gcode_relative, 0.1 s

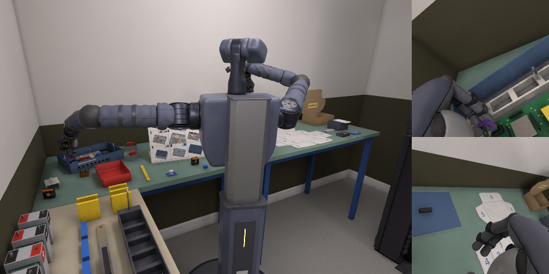R 561 -180 329, 0 1 -100, 88 -47 0, 29, tips 15 25 124, 24 69 125, 7 69 125, -10 40 66, -21 39 60. L 391 796 64, 6 2 -100, -73 -68 -6, 2, tips 15 -38 123, 24 -55 126, 5 -56 125, -10 -43 56, -22 -42 51. Base. Camera -870 237 547, 94 -12 -31, -12 -99 1

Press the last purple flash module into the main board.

T2 G91 G1 X0.1 Y0.0 Z-1.7 A0.0 B0.0 C1.0 S0.0
